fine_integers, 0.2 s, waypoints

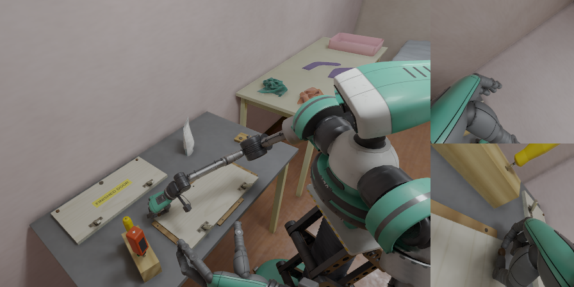R 646 -295 17, 13 -26 -96, 96 29 6, 5, tips 17 32 107, 18 60 108, 6 43 69, -10 41 61, -21 40 55. L 488 173 507, 14 -99 8, -99 -14 1, 96, tips 15 12 123, 21 -106 124, 4 -106 125, -13 -107 122, -28 -104 102. Base. Camera 530 468 970, -15 -77 -61, -98 21 -3
64615,-29504,1681,17205,22920,-1896,484,1726,3202,10651,1805,6032,10839,635,4340,6853,-994,4109,6068,-2144,4040,5526,48835,17341,50739,12572,-10738,13433,9600,1504,1196,12309,2111,-10564,12424,399,-10617,12530,-1256,-10691,12154,-2813,-10437,10222,0,0,0

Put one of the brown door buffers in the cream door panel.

64616,-29514,1689,17205,22918,-1896,875,1726,2902,10751,1705,6332,10839,628,4342,6943,-1002,4121,6035,-2107,4041,5531,48822,17337,50747,12595,-10760,13455,9600,1502,1195,12310,2112,-10562,12425,398,-10616,12531,-1257,-10692,12153,-2814,-10436,10223,58,32,-5
